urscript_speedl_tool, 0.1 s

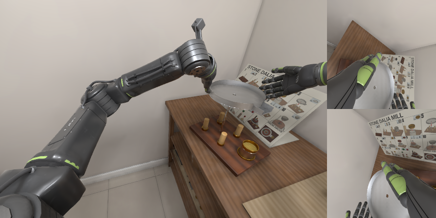R 328 177 439, -84 18 51, 50 63 60, 30, tips 56 104 74, 27 144 96, 4 153 102, -18 145 98, -39 122 86. L 231 173 457, 96 17 21, 27 -62 -74, 30, tips 55 -104 74, 27 -144 97, 4 -153 102, -18 -144 98, -40 -122 86. Base. Head 28 36. Camera 527, 0 58 81, 100 0 0

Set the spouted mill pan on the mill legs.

speedl(in_tool([-0.001, 0.060, 0.010, 0.00, 0.00, 0.00]), a=5) # right
rq_move(176) # right
set_thumb([0.000, 0.000, 0.000]) # right
set_index([0.000, 0.000, 0.000]) # right
set_middle([0.000, 0.000, 0.000]) # right
set_ring([0.000, 0.000, 0.000]) # right
set_little([0.000, 0.000, 0.000]) # right
speedl(in_tool([-0.024, -0.046, 0.040, 0.03, 0.04, 0.02]), a=5) # left
rq_move(178) # left
set_thumb([0.000, 0.000, 0.000]) # left
set_index([0.000, 0.000, 0.000]) # left
set_middle([0.000, 0.000, 0.000]) # left
set_ring([0.000, 0.000, 0.000]) # left
set_little([0.000, 0.000, 0.000]) # left
set_base([0.000, 0.000, 0.00])
set_head([0.00, 0.00])
